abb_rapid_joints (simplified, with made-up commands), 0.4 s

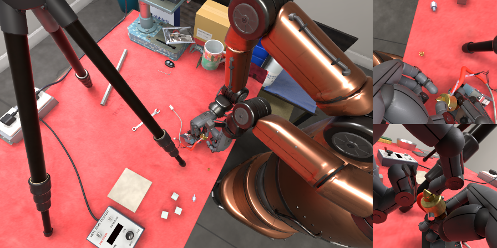R joints 106 47 0 125 -81 -69 26, 121 -476 814, 59 19 -79, 61 -74 28, 0, tips 12 46 100, 17 32 101, 4 28 97, -8 37 47. L joints -56 102 56 66 88 -67 5, 112 -453 858, -16 -68 -72, -51 -57 64, 6, tips 15 -26 90, 15 -53 91, 5 -36 62, -8 -34 55. Torso joints 141. Camera 358 -435 1466, -38 -15 -91, -49 87 6
T_ROB_R: MoveAbsJ [105.9,47.4,0.2,125.4,-81.1,-69.1,25.9], v10, fine, tool0;
T_ROB_R: g_MoveTo 0.0;
T_ROB_R: Set_thumb [11.7,45.8,100.1];
T_ROB_R: Set_index [17.1,31.6,100.9];
T_ROB_R: Set_middle [3.6,27.7,96.8];
T_ROB_R: Set_ring [-8.3,36.9,47.3];
T_ROB_L: MoveAbsJ [-55.5,101.6,56.1,65.7,88.5,-67.5,4.5], v10, fine, tool0;
T_ROB_L: g_MoveTo 6.4;
T_ROB_L: Set_thumb [15.0,-25.6,90.0];
T_ROB_L: Set_index [14.8,-52.9,91.2];
T_ROB_L: Set_middle [5.2,-36.1,62.4];
T_ROB_L: Set_ring [-8.0,-33.7,55.3];
Set_torso [140.9];

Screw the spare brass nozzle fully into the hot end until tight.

T_ROB_R: MoveAbsJ [105.9,47.4,0.1,125.4,-81.2,-69.1,26.0], v10, fine, tool0;
T_ROB_R: Set_thumb [16.9,64.7,89.2];
T_ROB_R: Set_index [9.3,15.0,88.1];
T_ROB_R: Set_middle [3.0,24.7,94.6];
T_ROB_R: Set_ring [-8.2,36.2,47.1];
T_ROB_L: MoveAbsJ [-55.9,102.7,57.8,62.6,91.5,-68.8,6.2], v40, fine, tool0;
T_ROB_L: Set_thumb [14.5,-25.4,90.7];
T_ROB_L: Set_index [14.7,-51.9,91.0];
T_ROB_L: Set_middle [5.1,-36.9,62.2];
T_ROB_L: Set_ring [-8.0,-33.7,55.4];
